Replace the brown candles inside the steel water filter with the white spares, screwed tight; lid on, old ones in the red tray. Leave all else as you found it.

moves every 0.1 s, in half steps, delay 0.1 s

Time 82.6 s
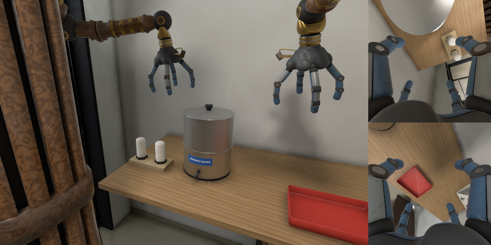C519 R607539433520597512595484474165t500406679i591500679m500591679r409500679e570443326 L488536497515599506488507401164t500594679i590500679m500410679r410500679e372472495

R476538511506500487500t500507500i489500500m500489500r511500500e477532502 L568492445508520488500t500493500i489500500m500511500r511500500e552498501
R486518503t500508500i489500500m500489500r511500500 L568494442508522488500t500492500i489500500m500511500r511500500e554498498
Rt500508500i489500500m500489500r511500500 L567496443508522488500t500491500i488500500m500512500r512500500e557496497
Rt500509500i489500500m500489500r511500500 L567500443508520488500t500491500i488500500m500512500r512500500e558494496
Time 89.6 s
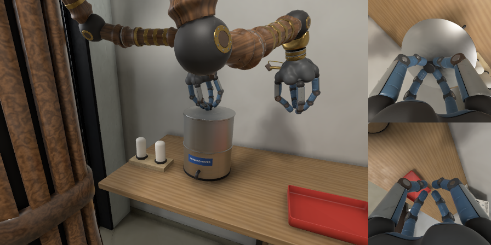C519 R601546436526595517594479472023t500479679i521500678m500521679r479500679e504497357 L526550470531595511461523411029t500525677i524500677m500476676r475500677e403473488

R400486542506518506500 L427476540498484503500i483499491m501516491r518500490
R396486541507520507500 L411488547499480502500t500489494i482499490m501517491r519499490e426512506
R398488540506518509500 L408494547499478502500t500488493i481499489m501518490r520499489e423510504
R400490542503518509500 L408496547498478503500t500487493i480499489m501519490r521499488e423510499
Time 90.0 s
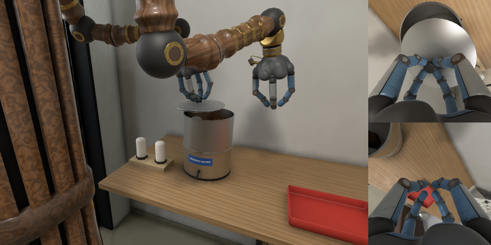C519 R578543446523595519589488457023t500479679i521500678m500521679r479500679e478499374 L510545480529595513472521406028t500525677i523500677m499477676r476500677e385476491

R403492541501520513500 L412496549499478504500m501520489r522499488e425508498
R403496541498520513500 L412498549499478504500t500486493i478499488m501521488r523500487e426504496
R403498544496518514500 L412500549499478504500t500486492i477499487m501522487r524500486e424500495
R403500544492518516500 L409500550499478504500t500485492i476499486m501523487r525500486e425498493
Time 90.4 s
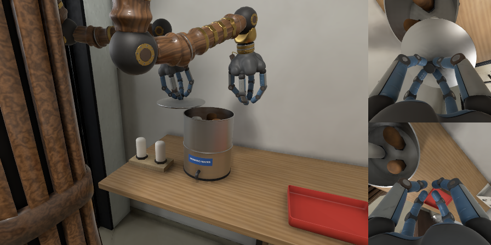C519 R557542456517597517583496444023t500479679i521500678m500521679r479500679e466498379 L491544491525595516488520403028t500525677i523500676m499477676r476500677e367477489

R403500541489520517500 L409502550501478503500t500484491i475499485m501524486r526499484e425496493
R403502541489520517500 L410504548501478503500e428492493
R410502538490518515500 L410504548499478502500t500483490i473499484m501526485r528499483e429490491
R430502530492514512500e462484549 L410504548499478502500t500482489i472499483m501527484r529500482e431488488
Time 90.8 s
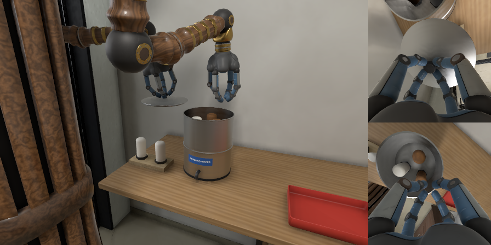C519 R537542465508599508575500433023t500479679i521500678m500521679r479500679e466497382 L473545501522596520502520402028t500525677i523500676m499477676r476500677e354476488

R451500520494510508500e459484547 L410504548501478503500e434488487
R476498508 L410504548501478503500t500481488i471499481m501528482r531500480e438486485
R494498498 L413504548501478503500t500480488i470499480m501529481e439486483
L414502546502478501500i469499479m501530480r532499478e442484483
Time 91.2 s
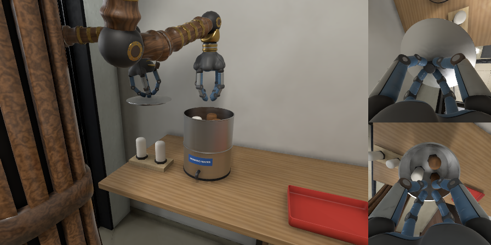C519 R526542470502600503569500428023t500479679i521500678m500521679r479500679e460495389 L450546514517596523520519404027t500524676i523500676m499477676r476500677e334472483

L414502546502478501500t500479488i468499479m501531480r533499478
L413502548502478501500t500478487i467499478m501532479r534500477
L412504549502480501500t500478486i466499477m501533478r535500476
L413504548502480501500t500477485i466499476m501534477r536500475e451482479
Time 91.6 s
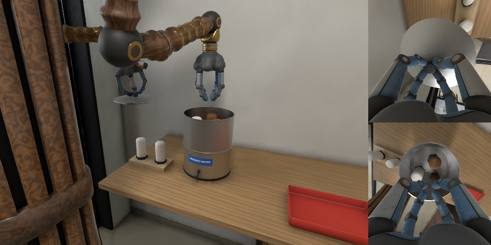C519 R526542470502600503569501428023t500479679i521500678m500521679r479500679e460495389 L433547524513596526534520408027t500524676i523500676m499477676r476500677e323470478

L411504547502478501500t500476485i465498475m502534476r537500474e454482479
L413502548503478499500e458484477
L417502545503478499500e462486474
L421502543503480499500e468488476
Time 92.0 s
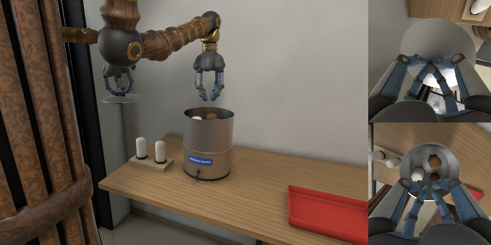C519 R526542470502600503569501428023t500479679i521500678m500521679r479500679e460495389 L410549537509595530551521417027t500524676i523500676m499477676r476500677e310465471

L431500535503484499500e474490481
L453498524503488499500e483494489
L473498511
L491498503502498501500
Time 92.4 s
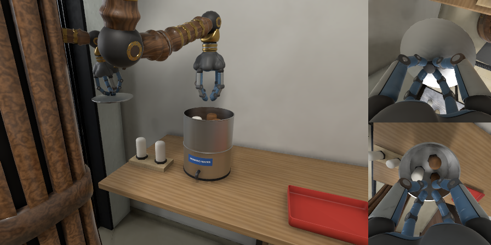C519 R526542470502600503569501428023t500479679i521500678m500521679r479500679e460495389 L397550545506595532560522423027t500524676i523500676m499477676r476500677e306464467

hold
hold
L501496496
hold
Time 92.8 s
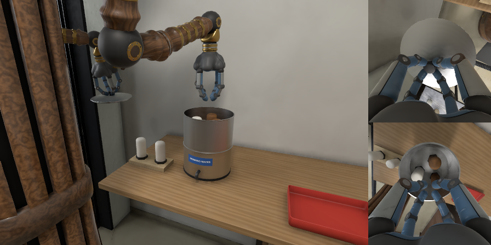C519 R526542470502600503569501428023t500479679i521500678m500521679r479500679e460495389 L396550545506595532560522423027t500524676i523500676m499477676r476500677e306464467

hold
R501500496
R502500494 L503496495
hold
R501500496
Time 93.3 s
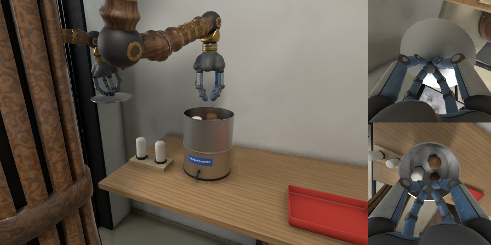C519 R526542470502600503569501428023t500479679i521500678m500521679r479500679e460495389 L397550545506594532560522423027t500524676i523500676m499477676r476500677e306464467

hold
hold
R505510489499506502500
R516530477499516502500
R524548468499522502500
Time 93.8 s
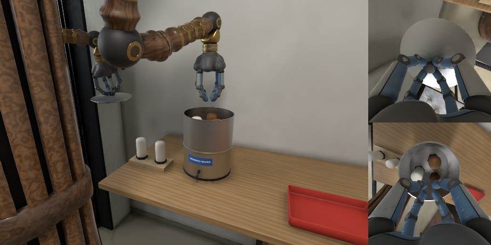C519 R526544469502600503568501427023t500479679i521500678m500521679r479500679e460495389 L397550545506595532560522423027t500524676i523500676m499477676r476500677e306464467

R527560463498526503500
R526558465496526502500
R523550469497520501500
R515532481498512499500 L499498497m503535476r537499473
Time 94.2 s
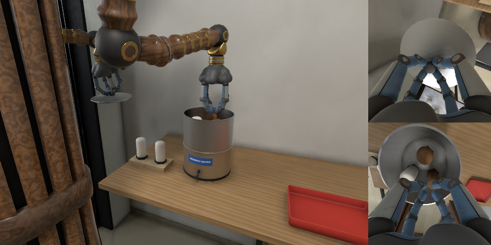C519 R532556462500600500553500415023t500479679i521500678m500521679r479500679e458495388 L397550545506594532560523423027t500524676i523500676m499477676r476500677e306464467

R506512492
hold
hold
hold
